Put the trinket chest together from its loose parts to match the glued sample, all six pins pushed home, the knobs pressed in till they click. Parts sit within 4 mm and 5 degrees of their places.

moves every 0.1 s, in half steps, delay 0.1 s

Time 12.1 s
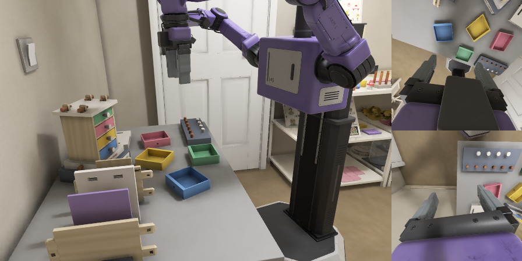C521 R475553548500600500536500407094e525497615 L487536435500600500464500593094e570480447

hold
R500496500 L500496500
R500486500e500486500 L500486500e500486500
R500470500e500470500 L500470500e500470500
R500452500e500454500 L500452500e500454500
R502438501e503442499 L502438501e500446500
R502432501e503438499 L502432501e500444500
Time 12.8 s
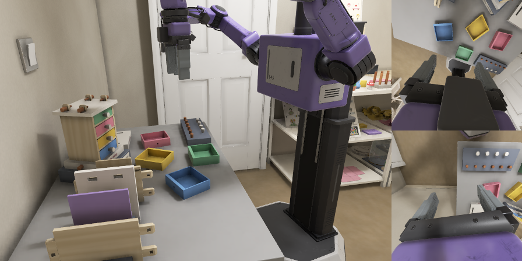C521 R475548548500600500536500407094e526491615 L487531435500600500464500593094e570474447

R500434500e503440499 L500434500e500444500
R500440500e501442498 L500440500e500444500
R501444498e498444499 L500444500e500444500
R500446500e500444500 L500446500e500444500
R500448500e500446500 L500446500e500444500
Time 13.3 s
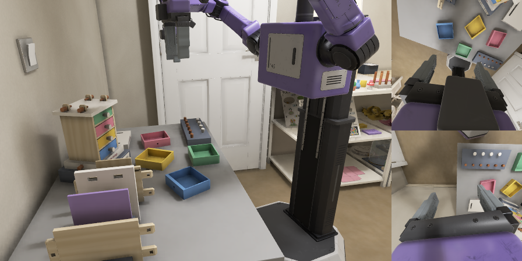C521 R475535548500600500536500407094e526479614 L487518435500600500464500593094e570463447

R500446500e500446500 L501446498e500444500
R500446500e500446500 L501446498e500444500
R500444500e500444500 L500446500e500444500
R500446500e500446500 L500446500e500444500
R500454500e497448501 L500454500e500444500
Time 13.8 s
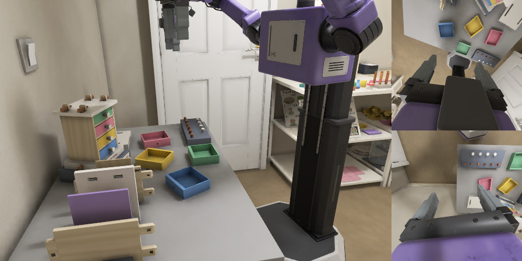C521 R475524548500600500536500407094e526468615 L487507435500600500464500593094e570452447

R502468501e497460503 L500468500e500454500
Le500472500
R500494500 L500494500
hold
hold
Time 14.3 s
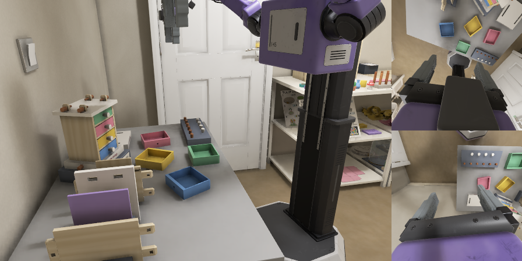C521 R475519548500600500536500407094e525463615 L487503435500600500464500593094e570446447

B500500503
B500500512
B500500528
R502498496 L502500496 B500500544
R501498492 L503500493 B500500557
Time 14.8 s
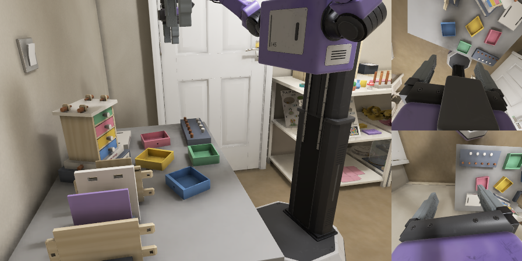C521 R474519542500600500541500409094e519463609 L491502429500600500459500591094e575446445

B500500567
B500500573
B500500576
L502498501 B500500575
R500500500 B500500572
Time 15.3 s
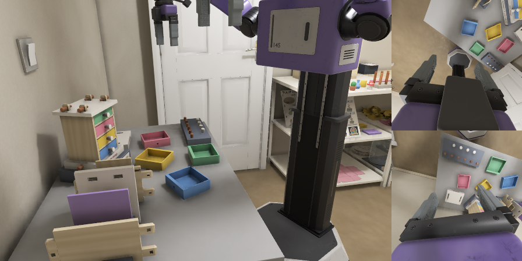C521 R473519507500600500562500421094e501462583 L519502402500600500438500579094e597446438

B500500564
R500500500 B500500553
B500500539
R500500506 B500500524
L497498505 B502500509
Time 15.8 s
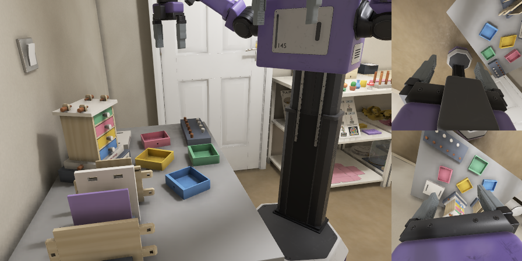C521 R479519480500600500576500435094e492462563 L544502386500600500424500565094e612446437

R498500507 L494500505 B510500497
B524500490
B540499485
B552499482
B560499480
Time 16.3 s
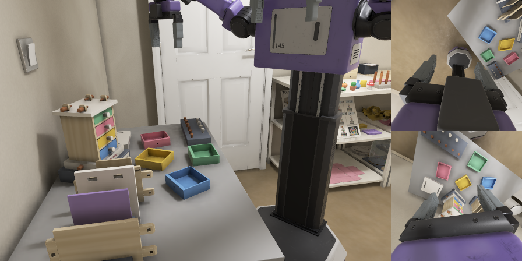C521 R472518477499600500574500433094e484463557 L534501381499600499426500567094e599446426

L495504494 B562499480
B559499480
B552499482
B541499486
B526500491
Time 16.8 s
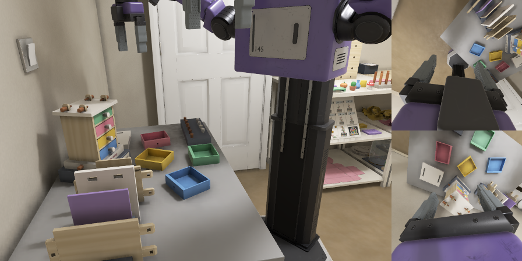C521 R448519463500600500570500428094e468462544 L503503363500600500430500572094e574446406

B511500496
B500500492
B495500480
R504496507 L504494507 B492500465
B490500452
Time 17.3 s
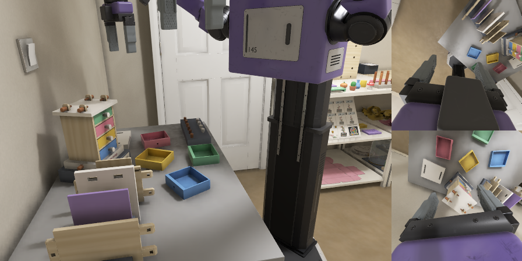C521 R445519467500600500566500425094e470462549 L496502365500600500434500575094e568446406

L492502503 B488501441
R497500503 B487501432
L502498504 B485501425
R505496503 B484501422
B483501420
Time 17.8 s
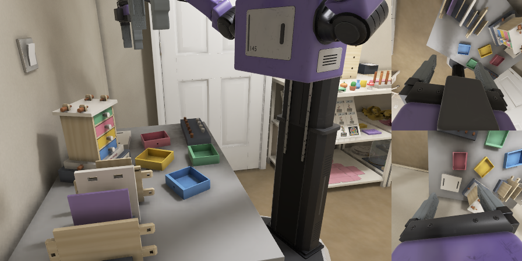C521 R448519502500600500548500412094e493463578 L474503391500600500452500588094e554446416

R502500501 B484501422
L498500499 B485501426
B486501432
B488501441
B490501452
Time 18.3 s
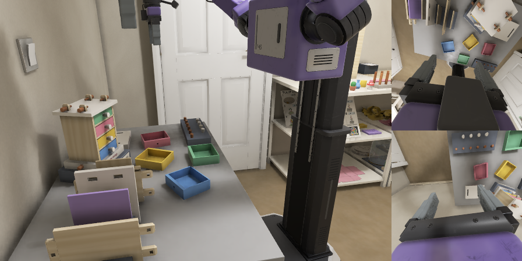C521 R462519541500600500523500403094e524463602 L458502427500600500477500597094e542446429

L503500497 B493500465
R497500495 B495500479
L499502494
R497500493 L499502492
hold
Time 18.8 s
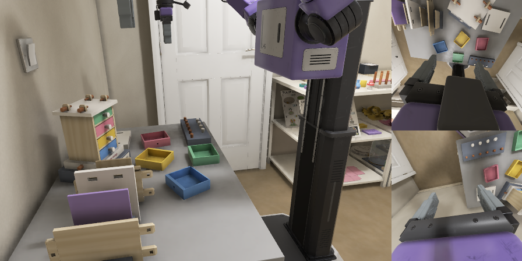C521 R469519553500600500514500401094e534463607 L456502440500600500486500599094e539446433

hold
hold
hold
hold
hold
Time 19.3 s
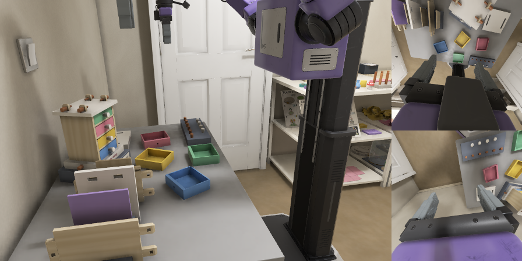C521 R469519553500600500514500401094e533462606 L456502439500600500486500599094e540446433

L488544510516502501460
L478586521532502503460
L470622531546502506460
L468632535549500510464
L469636539551498513500
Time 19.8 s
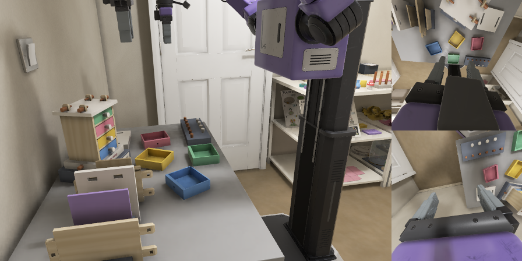C521 R469519553500600500514500401094e533462606 L453515443499599516487484598037e536450426

L474634544550494517500
L480632545548490518500
L484628546547486522500
L488626545542482525500
L494622546540478527500
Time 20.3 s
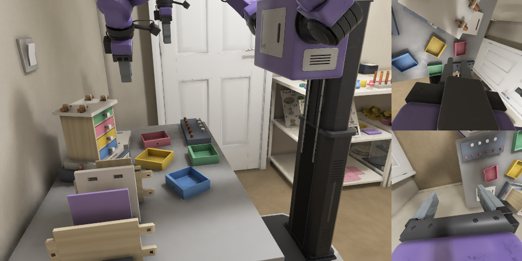C521 R469519553500600500514500401094e533462606 L448542452486587547486451586020e531460414

L501614545533474530500
L509608544531472532500
L517598541525468533500
L528592537519464534500
L537580533511460532500
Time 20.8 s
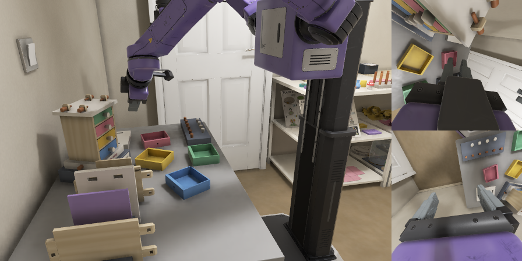C521 R469519553500600500514500401094e533462606 L448564461460569560484430570020e530476397

L546568526505458531500
L554554517499456528500
L557544510493454527500
L560534504488454524500
L559526498483454519500
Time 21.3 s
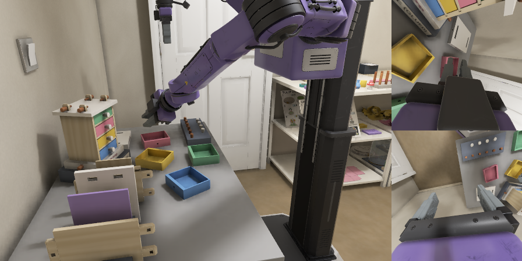C521 R469519552500600500514500401094e533462606 L458577465432558545480426564020e537503382

L556522491480454513500
L551522484476454508500
L544522477473456502500
L537520472470458497500
L530520469467460492500
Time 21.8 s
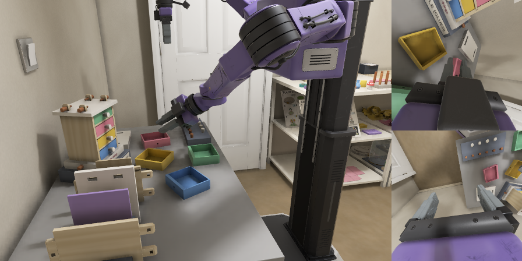C521 R469519553500600500514500401094e533462606 L469582463419556513465434566020e532508387

L522520467467460488500
L516518466468460484500
L510516467469460481500e461494560
L507514469471460477500e466494559
L505514470474462473500
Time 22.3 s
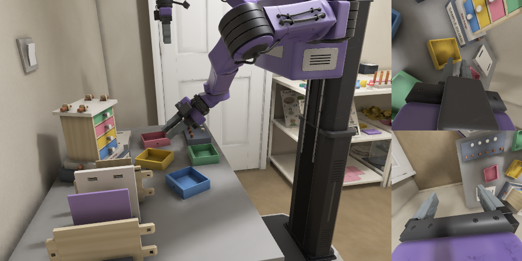C521 R469519553500600500514500401094e533462606 L473585457425563479442452566020e523506399

L504512474479462470500
L504512478481464466500
L505510485486464463500
L506510489492466462500
L510510491496466461500
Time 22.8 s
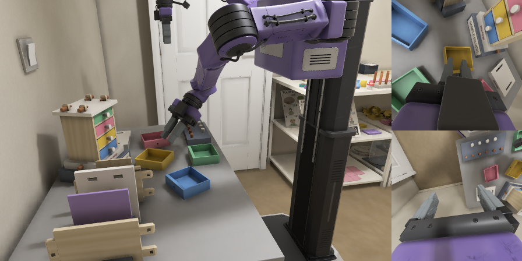C521 R469519553500600500514500401094e533462606 L474588452449572453418477553020e519506409

L511510494500468462500
L509520493502474464500
L505528493503480472500
L501528492503488482500
L501520494
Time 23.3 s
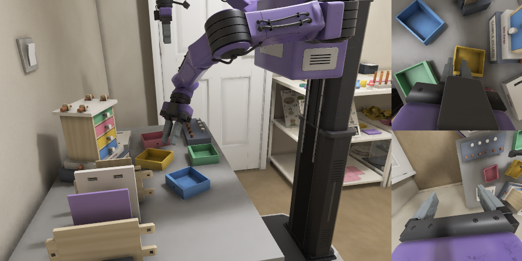C521 R469519553500600500514500401094e533462606 L475592451477581446407498536020e518509413

L501510496
hold
hold
hold
hold
L497518493
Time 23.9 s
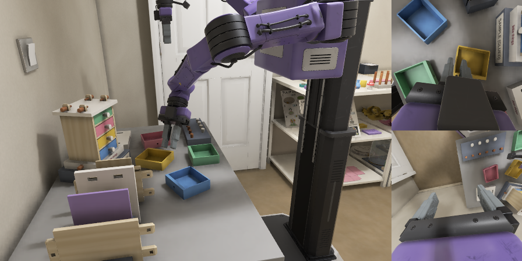C521 R469519553500600500514500401094e533462606 L475594450480582446406500535020e518510413

L496536487500498500500
L495552483
L495554483e506540501
L494542487
L497528491
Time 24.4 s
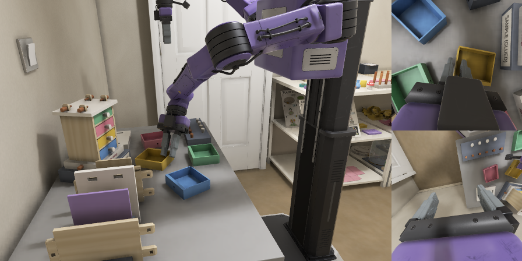C521 R469519553500600500514500401094e533463606 L474602447481582446406500534020e519515413

hold
hold
hold
L500500500500500500480
hold
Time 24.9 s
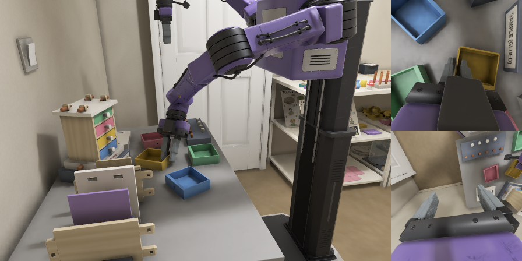C521 R469519553500600500514500401094e533463606 L474604447481582446406500534013e519516413

hold
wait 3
L500476500504502499500
L500454502511502496500
L501444504523504494500
L503450509534506490500
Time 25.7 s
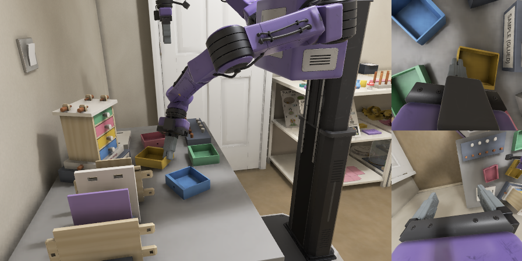C521 R469519553500600500514500401094e533463606 L474600447481584449406500535002e520513409

L504460511542506489500
L503468517547508488500
L502474523549506488500
L501478529549506488500
L502482539548504490500
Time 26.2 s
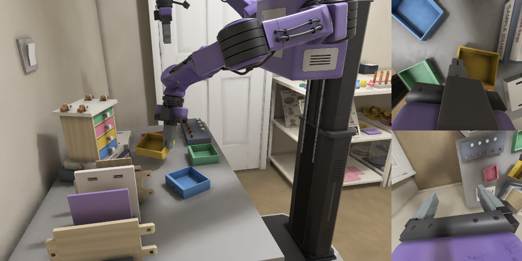C521 R469519552500600500514500401094e533463606 L475592450487596476408497539002e526513396

L502484549548504490500
L502486561549504488500e521536483
L502486573549504488500
L502486585549502486500
L501484600547502486500
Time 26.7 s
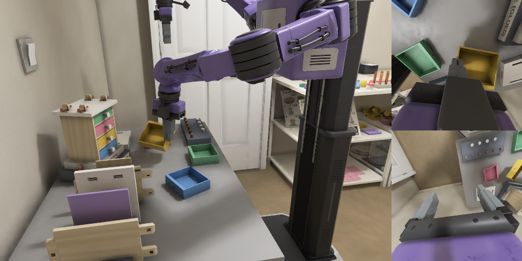C521 R469519552500600500514500401094e533462606 L475589462494599510408491539002e530519393

L501482614547500484500
L501480624547500484500
L502480630546498481500
L504482633546500479500e485552564
L504488633544500479500
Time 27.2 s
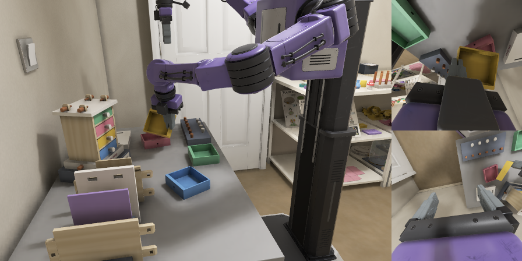C521 R469519553500600500514500401094e533462606 L475586485506591541407490536002e527527402

L505496629544500477500
L504508620545500475500
L504520610543500475500
L504540594543502473500
L505556576541502474500
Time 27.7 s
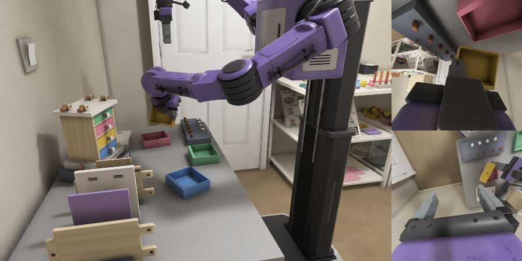C521 R469519553500600500514500401094e533462606 L476586509521572566406496534002e526537418

L504562549530502481500
L504560527518500489500
L502542511
L502526502502500498500
hold
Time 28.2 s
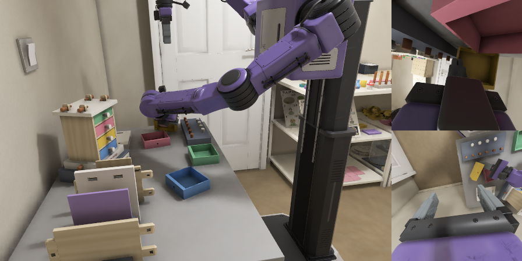C521 R469519553500600500514500401094e533463606 L476597518528557577406500535002e527543429

hold
hold
L500500500
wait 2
L500500500500500500513
hold
